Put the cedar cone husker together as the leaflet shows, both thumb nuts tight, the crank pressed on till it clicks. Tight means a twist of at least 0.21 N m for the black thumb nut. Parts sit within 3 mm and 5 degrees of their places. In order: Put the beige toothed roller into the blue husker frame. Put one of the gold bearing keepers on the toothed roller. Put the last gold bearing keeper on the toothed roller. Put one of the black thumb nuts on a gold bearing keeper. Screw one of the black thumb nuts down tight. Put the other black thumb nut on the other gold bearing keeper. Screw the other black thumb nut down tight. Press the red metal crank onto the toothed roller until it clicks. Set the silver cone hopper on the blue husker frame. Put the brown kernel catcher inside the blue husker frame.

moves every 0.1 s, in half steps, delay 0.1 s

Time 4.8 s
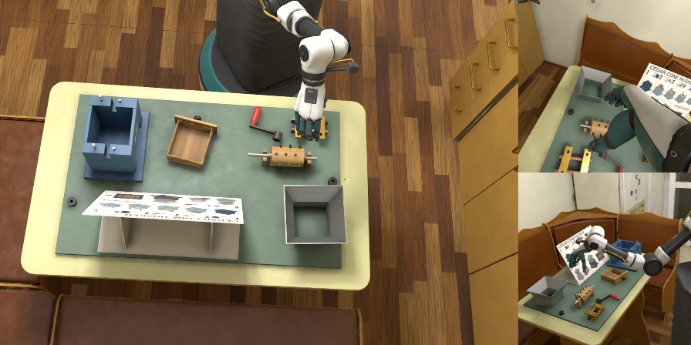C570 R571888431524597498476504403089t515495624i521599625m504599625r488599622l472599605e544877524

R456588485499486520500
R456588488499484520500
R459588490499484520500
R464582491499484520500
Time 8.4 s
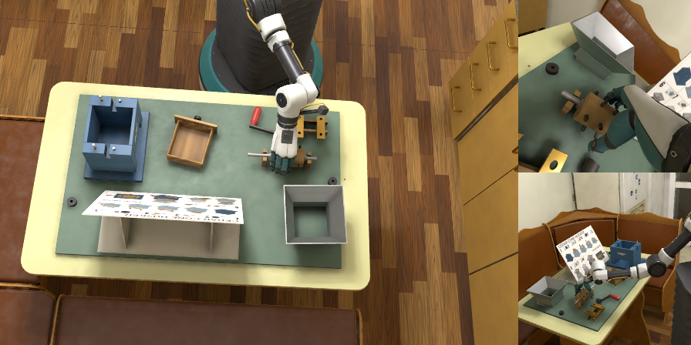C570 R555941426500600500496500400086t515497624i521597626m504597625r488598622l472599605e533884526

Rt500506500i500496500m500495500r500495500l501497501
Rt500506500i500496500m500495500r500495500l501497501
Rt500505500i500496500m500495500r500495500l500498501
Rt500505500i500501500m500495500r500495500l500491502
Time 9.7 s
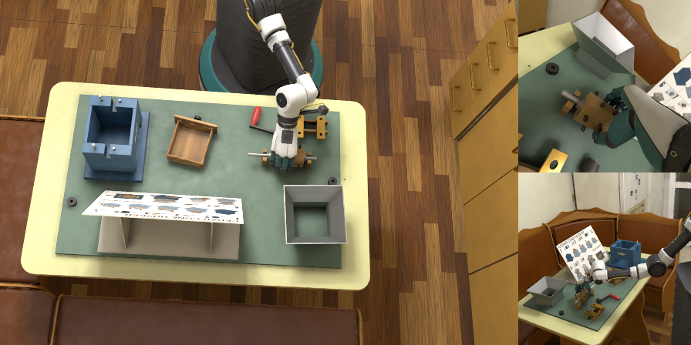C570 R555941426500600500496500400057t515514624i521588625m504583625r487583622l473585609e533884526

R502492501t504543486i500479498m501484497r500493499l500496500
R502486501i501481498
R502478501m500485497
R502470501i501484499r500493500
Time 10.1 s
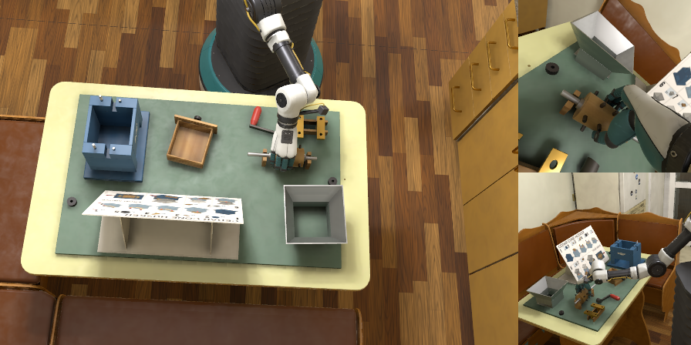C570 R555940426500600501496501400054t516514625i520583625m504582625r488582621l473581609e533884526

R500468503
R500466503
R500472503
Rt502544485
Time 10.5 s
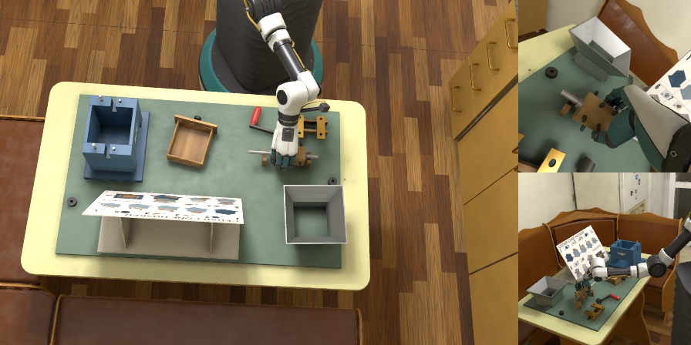C570 R555936426500600500496500400054t517514625i520583625m504582625r488582622l473581609e532884527

hold
hold
R479472491499506502500
R455450482499514502500
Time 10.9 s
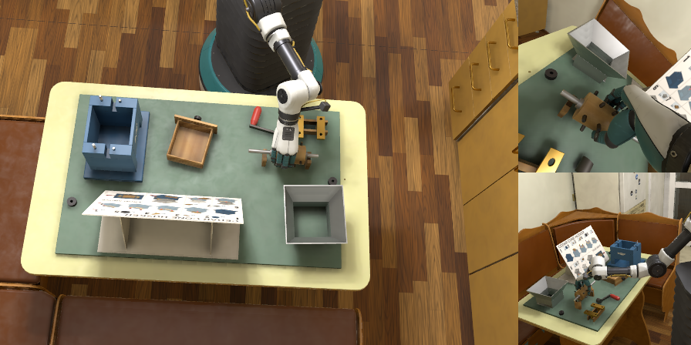C570 R555934426500600500496500400054t516514625i520584625m504582625r488582622l473581609e532884527

R433434474496522502500t501544485
R422436475496526502500
R409438475496530502500
R402442477497532500500
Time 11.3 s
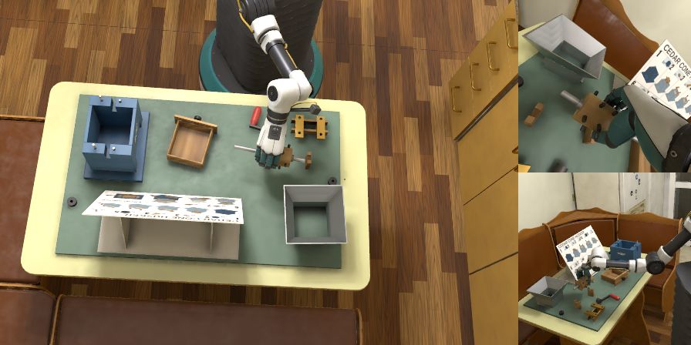C570 R539922419498600498478498403054t516514625i520583625m504582625r488582622l473581609e525883522

R394450481497532503500
R392456484497532503500
R386460488497534503500
R384462491497536503500
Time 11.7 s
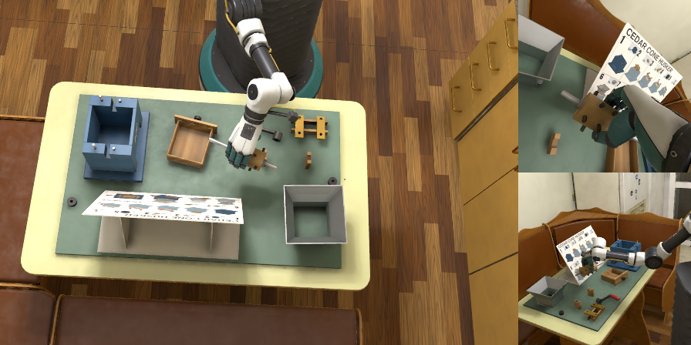C570 R520915416497600497459496409054t516514625i520583625m504582625r488582622l473581609e518881519

R383464498497536503500
R385466502499534502500
R384466506499534504500
R383464511499536504500
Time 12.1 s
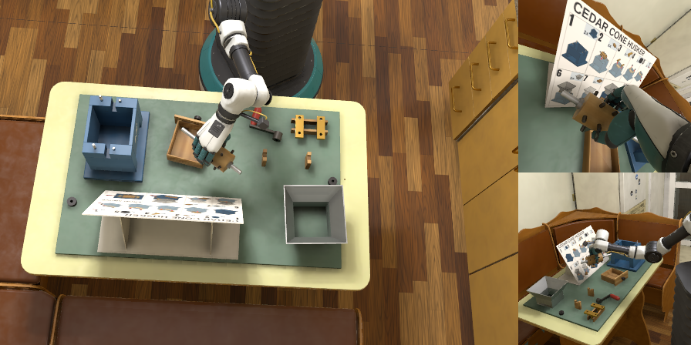C570 R496909414495600497438495422054t516514625i520583625m504582625r488582622l473581609e506878515

R387464516499536504500
R387464519497536503500t500544485
R387466525497536503500
R386464529497536503500
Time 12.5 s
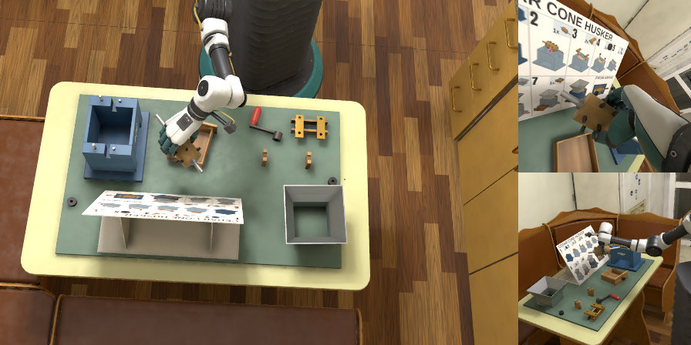C570 R473903417492600497420492440054t515514625i520583625m504582625r487582622l473581609e495874513

R390464534499536504500i501484499l500498500
R390464537498536506500
R391468543498538506500
R393472547496538505500
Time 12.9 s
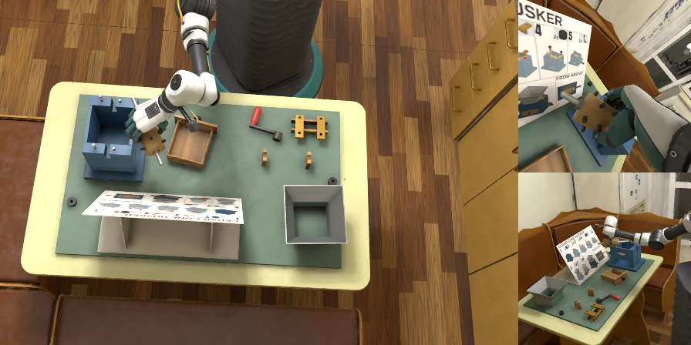C570 R450898423489599498408489462054t515514625i520583625m504582625r487582622l472581609e484869513

R396478549497540503500
R404488551497538503500
R421496547496538502500
R440504542494534501500
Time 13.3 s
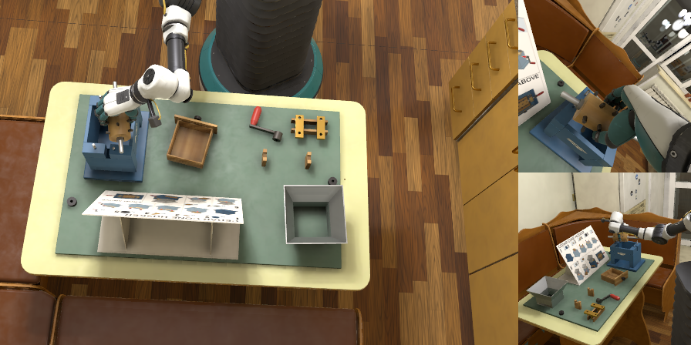C570 R429896432487599500402487488054t515514625i520583625m504582625r487582622l472581609e473865515

R467518528496522502500
R487530516
R501520506
hold
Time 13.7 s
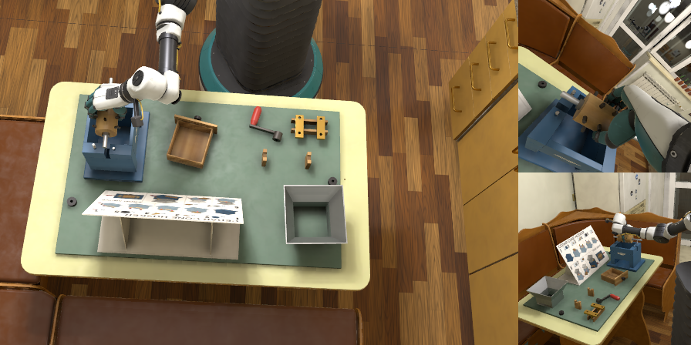C570 R422901436486599499401486502054t515514625i520583625m504582625r487582622l472581609e471864517

hold
hold
R502494504t503544485r500493499l500499500
hold
hold
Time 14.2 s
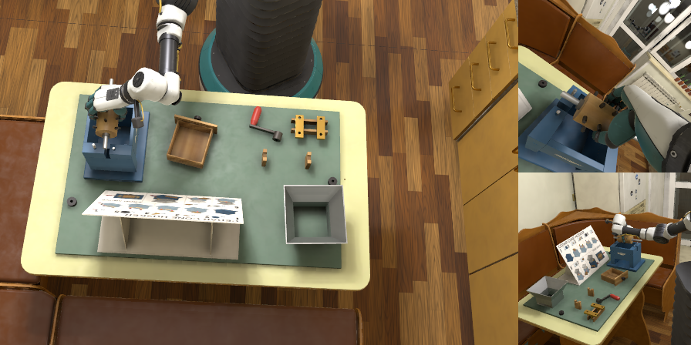C570 R422902436486599500401486502054t515514625i520583625m504582625r487582622l472581609e471864517

hold
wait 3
R502490507
hold
hold
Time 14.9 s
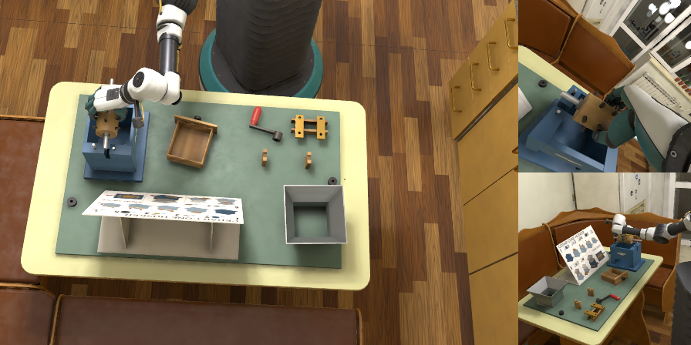C570 R423901437486599499401486502054t515514625i520583625m504582625r487582621l472581609e471864517

R502494504
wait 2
R502494504498502499500
R502496504498504499500
R503500503498506499500
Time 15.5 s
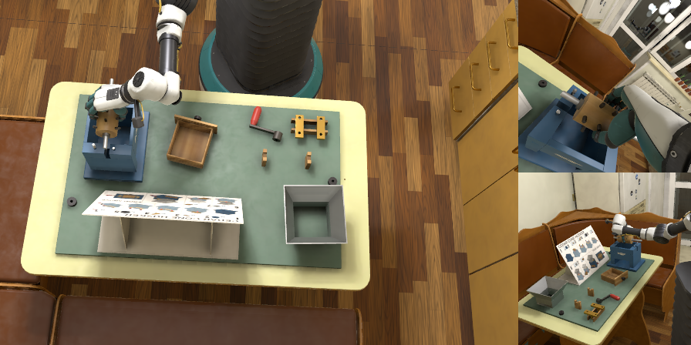C570 R423902437486599499401486502054t515514625i520583625m504582625r487582621l472581609e471864517

R503502503
R502504504
R501504506
R502504504
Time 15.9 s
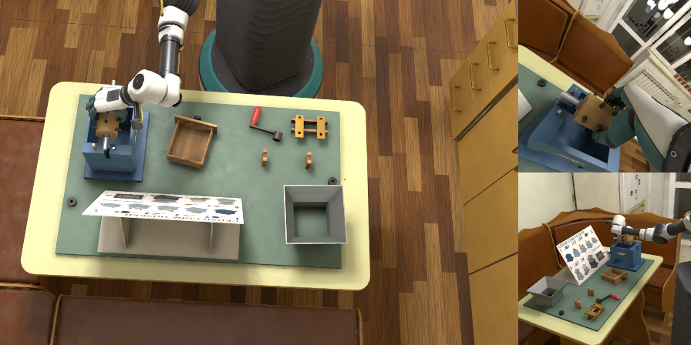C570 R423904436487599499401487505054t515514625i520583625m504582625r487582621l472581609e472865516

R502504504
R502504504
R502504504
R502504504
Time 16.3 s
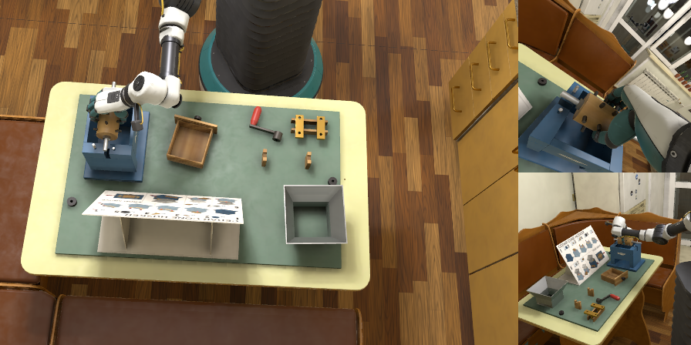C570 R423906436487599499401487505054t515514625i520583625m504582625r487582621l472581609e473865516

R502504504
R502504504
R502504504
R502504504
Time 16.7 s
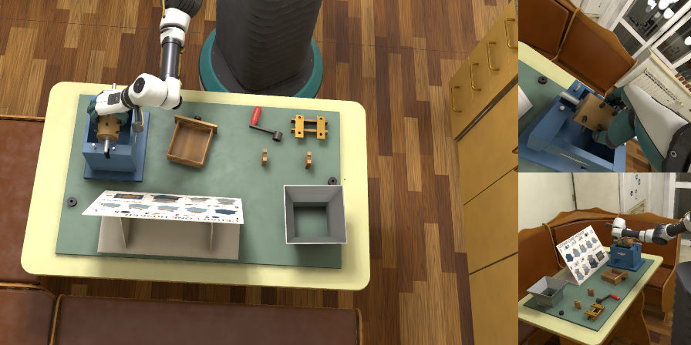C570 R423908436487599499401487505054t515514625i520583625m504582625r487582621l472581609e474865515

R502504504
R502504504
R502504507
R503504505
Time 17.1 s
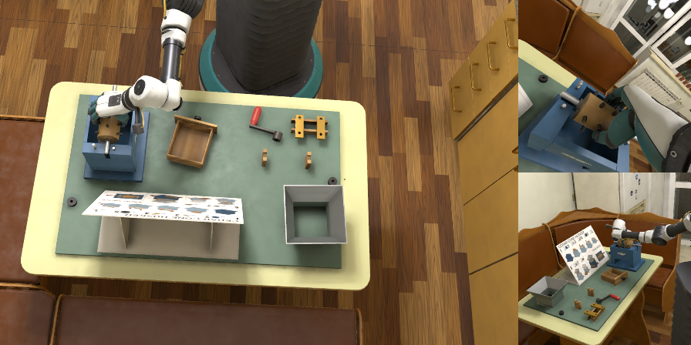C570 R423911436487599499401487505054t515514625i520583625m504582625r487582621l472581609e475866515

R502504504
R502504504i502484499m499486497l500500501
R502504504
R502504504l500498500
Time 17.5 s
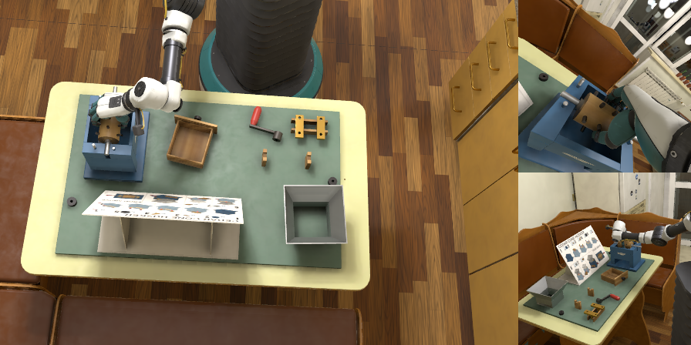C570 R423913436487599499401487505054t515514625i521583625m504582625r487582621l472581609e476866515

R502502504l500499500
R502502504
R502504507
R502504507
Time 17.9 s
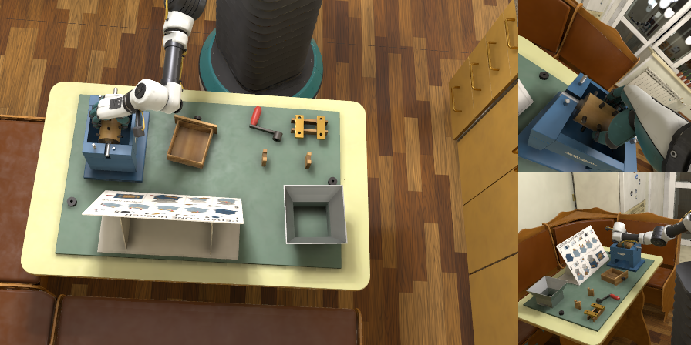C570 R423915436487599499401487505054t515514625i522583625m503582625r487582621l472581609e477867515

R501504506
R502502504
R502502504
R503504505
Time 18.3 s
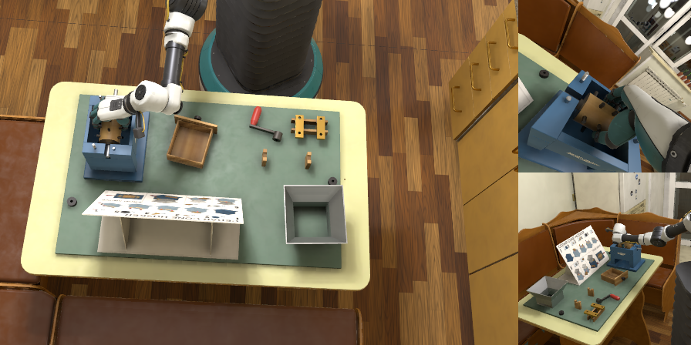C570 R423918436487599499401487505054t515514625i522583625m503582625r487582621l472581609e478867514

R502504504
R502504504
R502502504
R502500507
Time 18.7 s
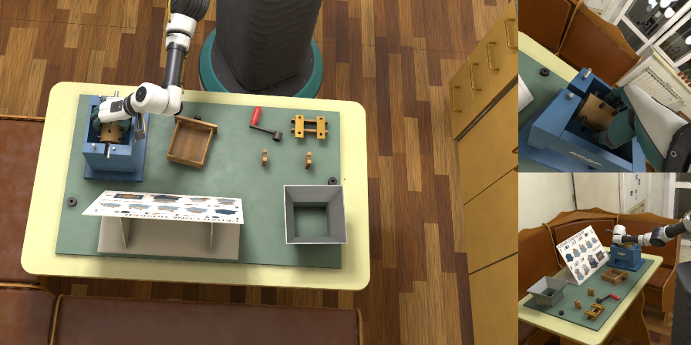C570 R423920436487599499401487505054t515514625i522583625m503582625r487582621l472581609e479867514

hold
hold
R502492504
hold
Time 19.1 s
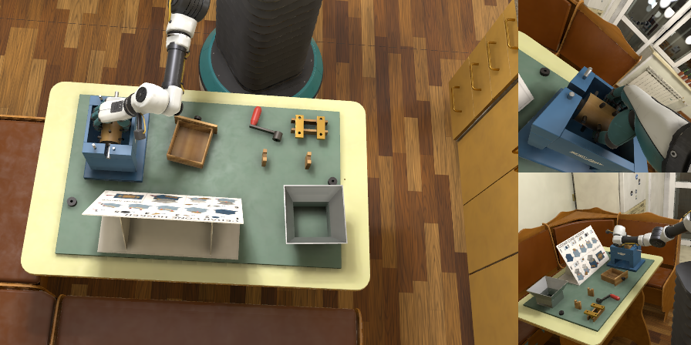C570 R423921436487599499401487505054t515514625i522583625m503582625r487582621l472581610e479867514

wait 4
R502494504t501524495i500492500m501493499r500497500
Rt501500500i500499500m500499500r500499500l501500500
Rt500498500i500502500m500502500r500502500l500502500
R503494505t500497500i500504500m499504500r500505500l500503500
